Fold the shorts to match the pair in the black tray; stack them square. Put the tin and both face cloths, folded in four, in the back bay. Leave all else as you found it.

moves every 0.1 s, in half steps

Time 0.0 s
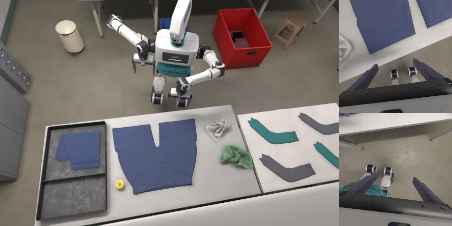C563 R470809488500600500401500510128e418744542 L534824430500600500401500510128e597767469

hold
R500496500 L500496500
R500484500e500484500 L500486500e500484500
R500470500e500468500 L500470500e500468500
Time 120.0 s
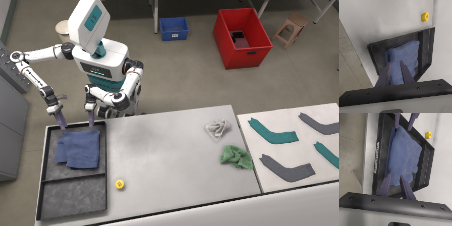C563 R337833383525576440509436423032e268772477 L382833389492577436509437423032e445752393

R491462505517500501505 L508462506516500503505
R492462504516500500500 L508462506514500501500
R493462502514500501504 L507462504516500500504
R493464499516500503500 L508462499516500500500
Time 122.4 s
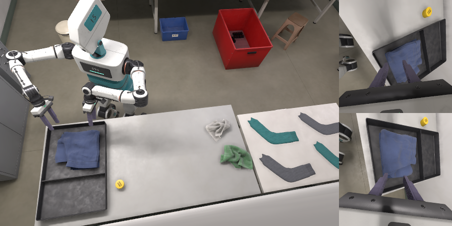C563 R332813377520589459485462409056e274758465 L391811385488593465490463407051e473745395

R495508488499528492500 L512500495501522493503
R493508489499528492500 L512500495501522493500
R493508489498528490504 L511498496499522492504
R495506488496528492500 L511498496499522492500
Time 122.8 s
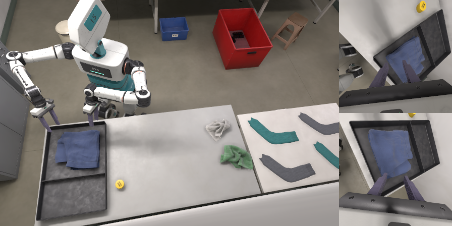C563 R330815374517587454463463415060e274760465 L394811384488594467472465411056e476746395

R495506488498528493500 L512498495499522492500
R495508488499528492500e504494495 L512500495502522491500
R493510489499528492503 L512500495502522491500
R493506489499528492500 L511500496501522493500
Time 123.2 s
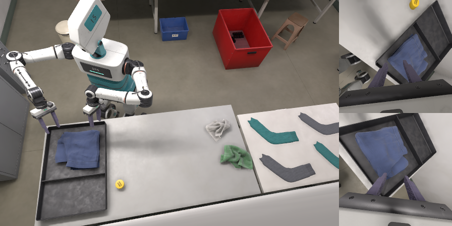C563 R329817372512586450443465426063e274759464 L396811383489595470455468417055e479747396

R496506489498528490500 L511498496499522492504
R495508488496530492500 L512498495499522492500
R493508489498530493504 L511498493501522493500
R493508489499528492500 L512500495501522493500
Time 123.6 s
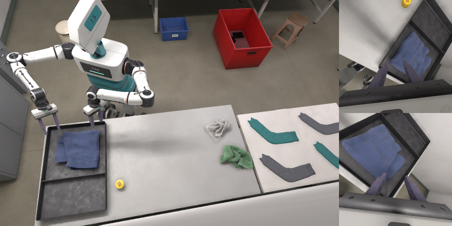C563 R328818369506585447426468441067e275760462 L399810382489595472439471426059e481748396

R493508489499528492500 L512500495499522492500
R492508491499528492500 L511500496499522492500
R493508489498528490504 L512500495501522493503
R493508489496528492500 L512498495501522493500
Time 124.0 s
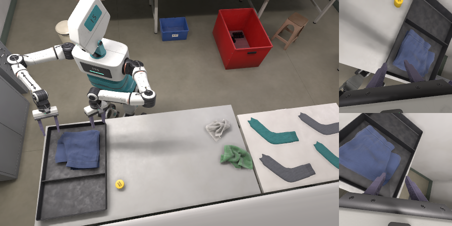C563 R326820367500584445413473459071e276761460 L401810381490596473426475438062e483749397

R495508491498528493500 L512498495502524491500
R494508492499528492500e510498485 L512500495500524490500
R493508489499528492503e510498485 L512500495499522492500
R493508489499528492500e510500485 L511500496501522493500
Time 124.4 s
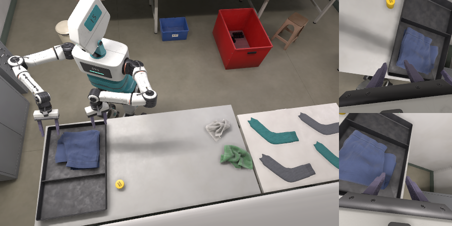C563 R325822365493583445405478479074e278761457 L404810380492597475414480452062e485749397

R494510492499530492500 L512500495501522493503
R494508492496530492500 L512498495499522492500
R495508491496528492504 L512498495499522492504
R492508491499528492500 L512498495501522493500
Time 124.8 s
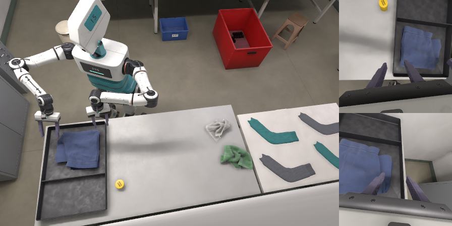C563 R323824363486583446401485502078e281762453 L407810379493597477406486468067e486750397

R494510492499528492500 L512500495501522493500e505494504
R494508492499528492500 L512500495499522492500
R494508492499528492504 L513498497499522492500
R495508491498528493500 L512498495501522493500
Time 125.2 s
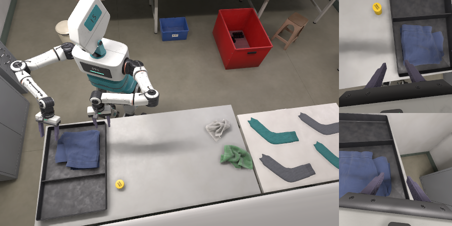C563 R322826361480584450403492523082e284764449 L409809378495597478402492484066e487749398

R495508491498526493500 L512500495501520493503
R495508493498524493500 L511500496501518493500
R494506495498520493500e512496489 L508498496501516493500
R497506495499516494500e510494490 L507498495499514494500
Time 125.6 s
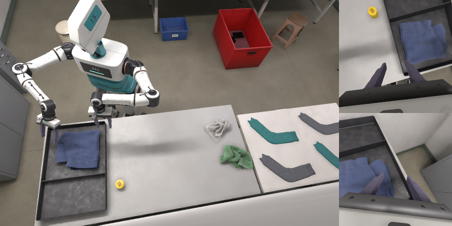C563 R321828359476585452409497541082e286764446 L412809377497598479400497499069e488750398

R498504496499514494503 L505498497500512497500
R498504499500512497500 L504498498500508497500
R498502499498508499500 L504502498500506497500
R500500497498504499500
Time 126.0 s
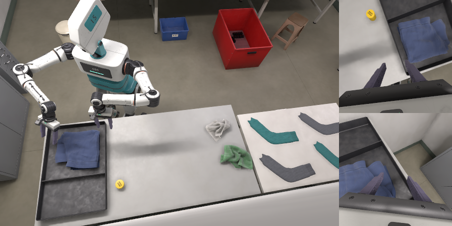C563 R320829359474585454413500549085e288764445 L413809376498598479400499506069e488750398

hold
R500500500
hold
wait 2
B501500503
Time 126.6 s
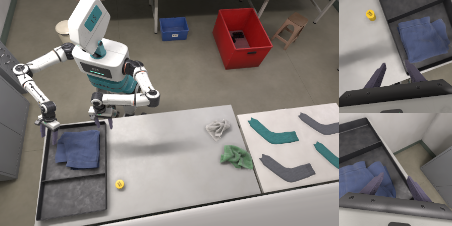C563 R320829358474585454413500550085e288765445 L413809376498598479400500506069e488750398

B503500511
B507500523
L503500500 B511500534
R503500497 B514501545
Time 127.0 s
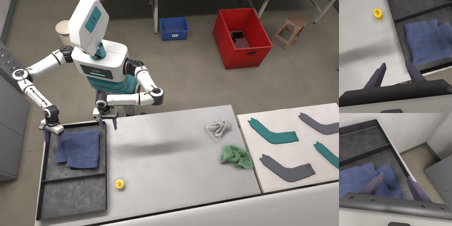C563 R331829349478585452409500542085e290765435 L422809374500598479400500498069e494750401

B516501554
R503500500 B519501562
B521501568
R501502498 L501500498 B522501573
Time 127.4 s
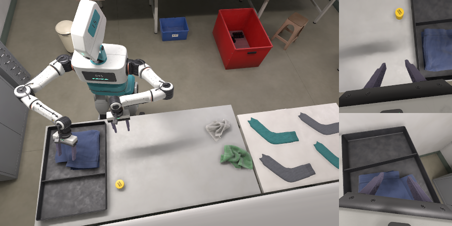C563 R360829328488585449403500524085e302765407 L444809371504598479402500478069e508750412

L503500500 B522502576
B522502576
B522502574
B522501571
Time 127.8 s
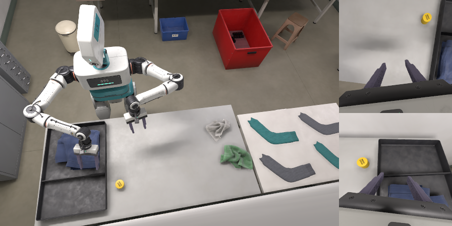C563 R398829313500585447400500501085e325765375 L470809374509598481410499456069e524750429

B520501566
B518501559
R499498502 L499500502 B515501551
B512501541
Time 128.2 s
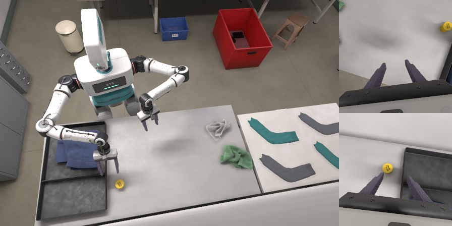C563 R429829307509585448401500483085e347765355 L489809380512598483419499441069e532750444

B509500530
R497498500 B506500519
L497500497
R497500500
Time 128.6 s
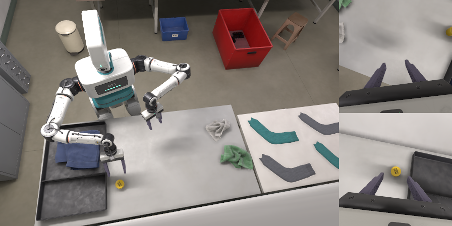C563 R437828306511585448402500479085e355765349 L494809382513598483422499438069e535750449

hold
hold
hold
R501512486500500500497
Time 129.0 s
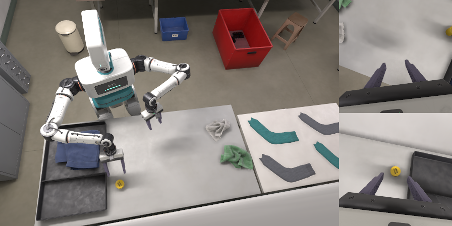C563 R436829306511585448402500479085e354765349 L494809382513598483422500438069e535750449

R503526471500500500495
R502540463
R503550461
R505554463
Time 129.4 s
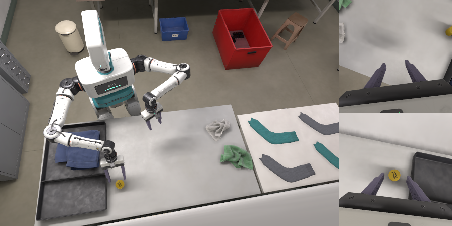C563 R437838298511585449402500479080e356769348 L494809382513598483422500438069e535750449

R505554468498500499496
R505558475
R504558480e518524500
R504552485
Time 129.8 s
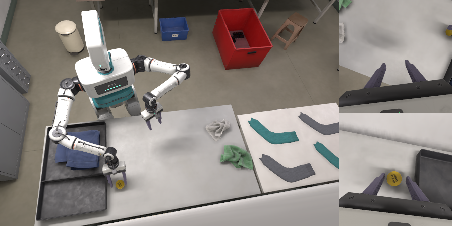C563 R438851293511585448402500479076e360776348 L494809382513598483422500438069e535751449

R503540490
R503524497
hold
hold
hold
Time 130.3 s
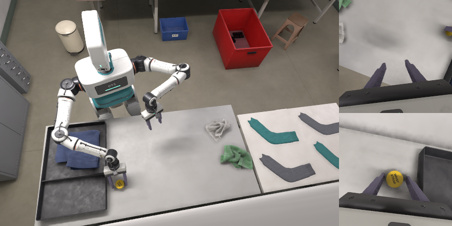C563 R438855292511585448402500479076e362779349 L494809382513598483422500438069e535751449

R500500500500500500497
hold
R500500500
R500500500500500500497
hold
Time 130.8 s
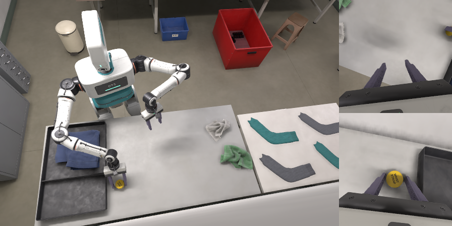C563 R438855292511585448402500479071e361779349 L494809382513598483422500438069e535751449

R500500500500500500497
hold
R500500500500500500497
hold
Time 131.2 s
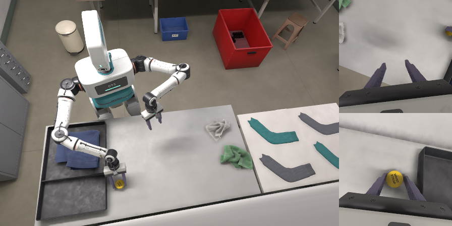C563 R438855292511585448402500479065e361779349 L494809382513598483422500438069e535751449

R500500500500500500497
hold
R500500500500500500497
hold
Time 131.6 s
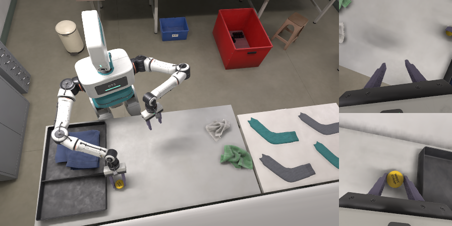C563 R438855292512585448402500479059e362779349 L494809382513598483422500438069e535751449

R500500500500500500497
hold
R500500500500500500497
hold
R500500500500500500497
hold
R500500500500500500497
R500500500500500500497
R500500500500500500497
R500500500500500500497
R500500500500500500497
R500500500500500500497
R500498500500500500497
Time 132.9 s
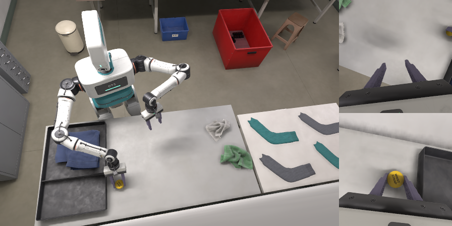C563 R438855292512585448402500479054e361779349 L494809382513598483422500438069e535751449

R500488500500500500497
R498474499500500500497
R496460499502500501497
R496452499502500501497
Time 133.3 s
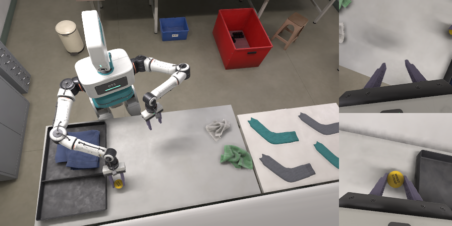C563 R438849292511585449402500479054e360776348 L494809382513598483422500438069e535751449

R491450498500500500497
R484454497e480474499
R466456488500500500497e472472500
R448462481500500500497
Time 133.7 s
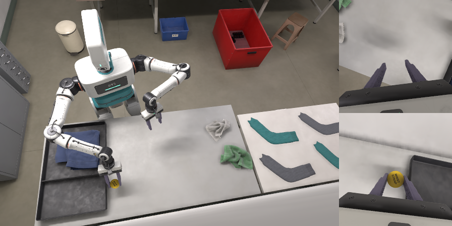C563 R432839290511585449402500479054e356771348 L494809382513598483422499438069e535750449

R432470475500500500497
R422476472500500500497
R422484469500500500497
R426492470500502500497
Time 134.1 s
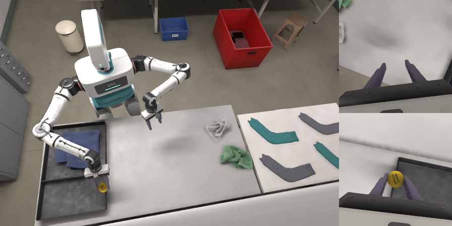C563 R416834284512585448402500479054e342769350 L494809382513598483422499438069e535750449

R428498471499504502497e453496513
R428500471499504502500e455496514
R429498473499506502500e456500516
R429500473500506500500e463500514
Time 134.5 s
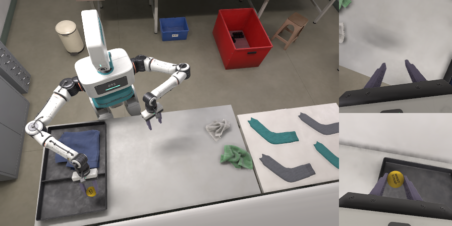C563 R400834278509585447402499482054e332769353 L494809382513598483422499438069e535750449

R430502471498506499500
R429500470497506500500
R428500471499506502500
R428500471499506502500
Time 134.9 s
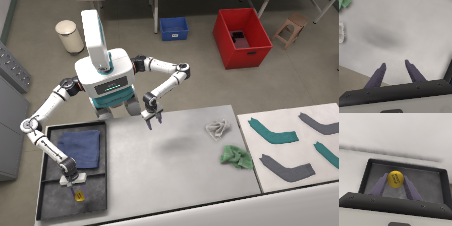C563 R384834271507584446401499486054e324770357 L494809382513598483422499438069e535750449

R428502471498504499500
R429502473498504499500
R428500471497506500500e477496515
R429500473497506500500
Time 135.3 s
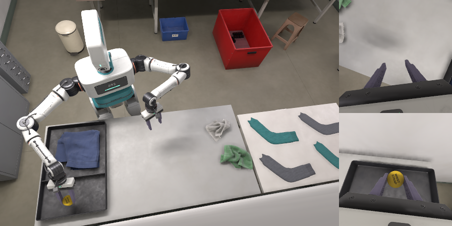C563 R368834265505583445400500490054e318770360 L494809382513598483422500438069e535750449

R428500474
R428502477500504500500
R430506478
R437508479
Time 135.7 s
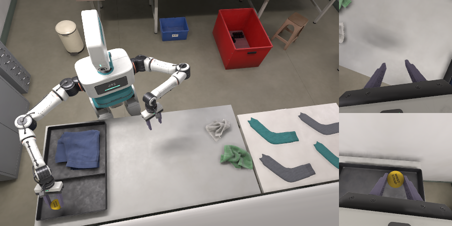C563 R352835260504583445400500492054e314771363 L494809382513598483422499438069e535750449

R444508483
R453506487
R466506490
R475504492
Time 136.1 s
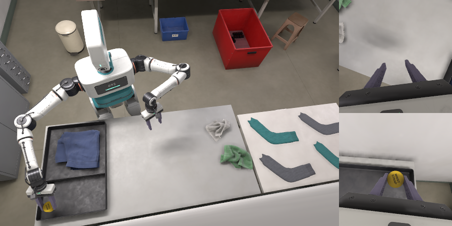C563 R343837257504583445400500492054e312772364 L494809382513598483422500438069e535750449

R487502497
hold
hold
R495506493
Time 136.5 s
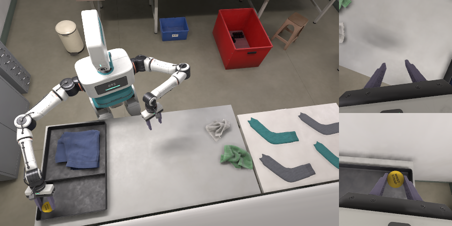C563 R342837257504583444400500492054e312773364 L494809382513598483422500438069e535750449

R491514485503498500500
R488522483503496500500
R488528483503496500500
R489532485
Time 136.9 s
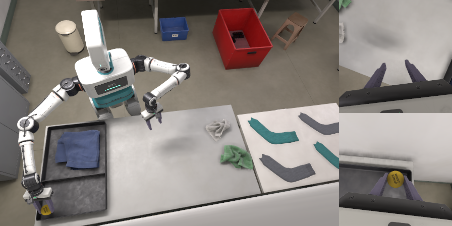C563 R339842253506584447401500490054e316775362 L494809382513598483422500438069e535750449

R493532489502498501500
R496532492
R498534496e513506490
R500530497
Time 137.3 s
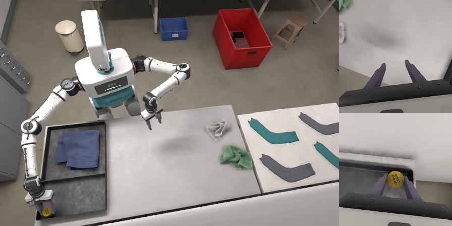C563 R338850252505585447401500489054e319777359 L494809382513598483422500438069e535750449

R500524500
R500514500
R498504499
hold
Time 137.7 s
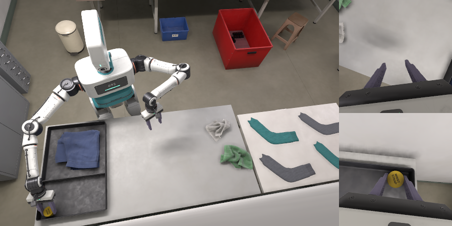C563 R338853251505585447401500489054e320778359 L494809382513598483422500438069e535750449

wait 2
R500502500
R500504500
R500506500
R502506501
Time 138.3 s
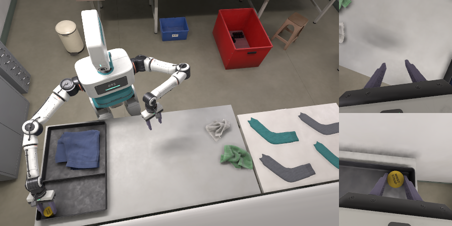C563 R338854251505585447401500489054e320779359 L494809382513598483422500438069e535750449

R502508501
R500508500
R500500500
hold
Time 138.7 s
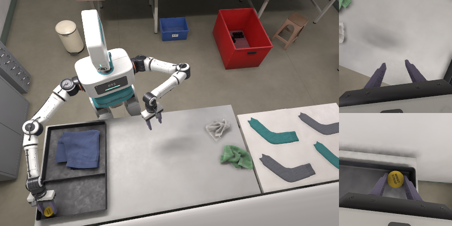C563 R338854252505585447401500489054e320779359 L494809382513598483422500438069e535750449

hold
hold
R500500500500500500497
R500500500500500500497
R500500500500500500514
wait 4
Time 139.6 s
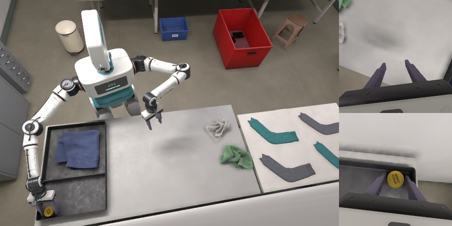C563 R338854252505585447401500489068e320779359 L494809382513598483422500438069e535750449

hold
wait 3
R499492504
R497478510
R498460519
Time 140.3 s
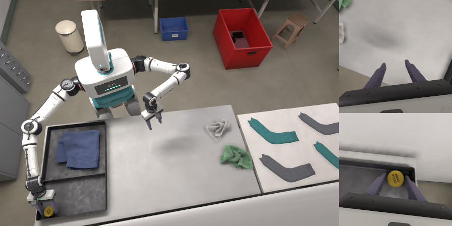C563 R338852253505585447401500489068e319778360 L494809382513598483422500438069e535750449

R500446528
R502438538503500500500
R506436546503498500500
R515438554503496500500
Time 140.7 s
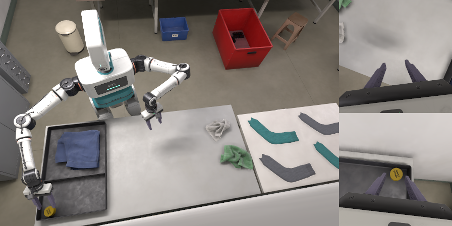C563 R339839261506585448401500489068e309773366 L494809382513598483422500438069e535750449

R526440560506496499500
R533446564506496499500
R538452565506496499500
R539460566507492501500
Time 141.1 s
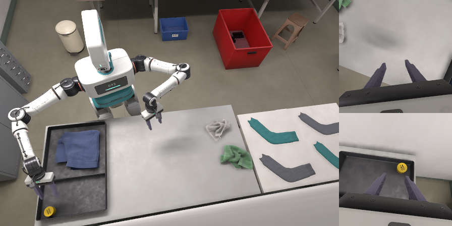C563 R345827275507586450401500486068e302770373 L494809382513598483422500438069e535750449

R541464567509488502500
R543466567509488502500
R546468567509488502500
R549472569512486502500
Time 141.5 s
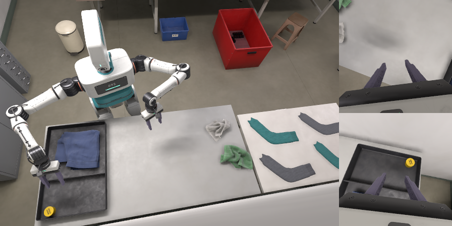C563 R355819289510589456403499477068e300769376 L494809382513598483422500438069e535750449

R549472569512486502500
R554476570509486502500e503486500
R555480571509488502500
R555482569509488502500
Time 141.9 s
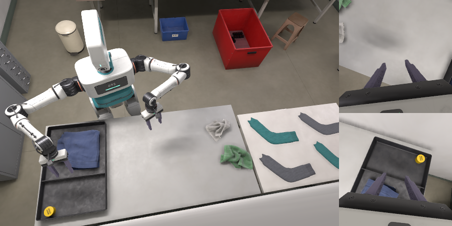C563 R366813305512592463405499468068e300767376 L494809382513598483422500438069e535750449

R552488563509488502500
R543492551507490501500
R532496537507492501500
R519498521
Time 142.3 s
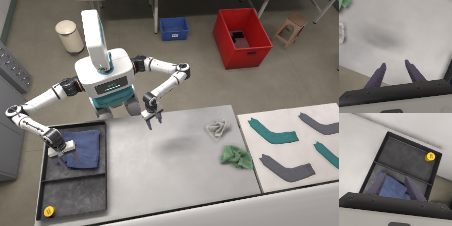C563 R376811316513594468408500461068e303765373 L494809382513598483422500438069e535750449

R508500509
hold
hold
R503500500
R515502507502496501500 L499502502500502500500
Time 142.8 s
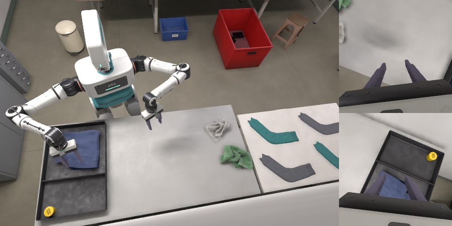C563 R377811318514594469408500460068e303765372 L494809382513598483422500438069e535750449

R530504517502490501497 L497504503498506499497
R551508526502484501500 L496506505497510497500
R566510536503480503500 L494508508497512497500
R573510540505478504500e540482468 L491510508498512499500
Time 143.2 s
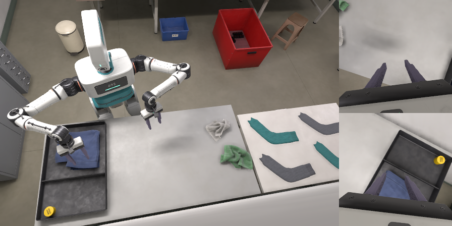C563 R387813323515595472413499450068e308764368 L493811383513597481418500443066e535751450

R575510541505476504500 L492510506497512500496
R575510541505476504496 L492510506496514499500
R575512541506476502495 L494508508497514497500
R573510540504478501500 L494508508497512497500
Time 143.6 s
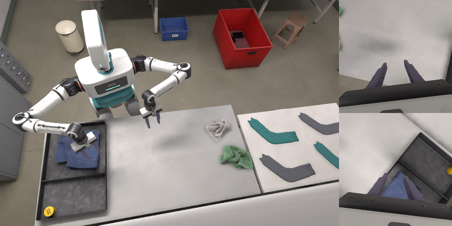C563 R404815332517596479424499435060e320761360 L491813384512597477412499452062e537752452

R573510540503478503500 L492510506497512497496
R575510541503476503500e564488472 L491510508497514497500
R575510541503476503496e566486477 L492510509498514499500
R571510540503478503500 L494510508497514500500
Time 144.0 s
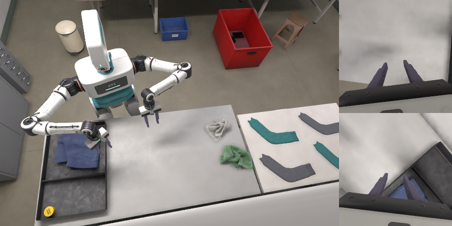C563 R420818341517597484436499423056e334759354 L489815386511596474408500461058e538754454

R568508537504478501500 L492508506496512499497
R555506530504482501500 L493506505497510497500
R539504522503488503500 L496504505498506499500
R520504511
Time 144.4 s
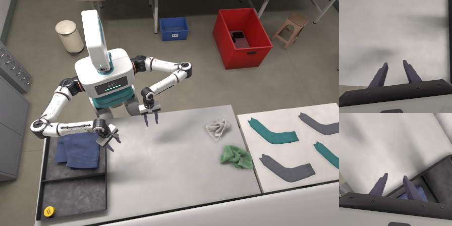C563 R433819348517598489447500415056e346758351 L488816387510595471405500468055e538755456

L500502500
L498500499
hold
hold
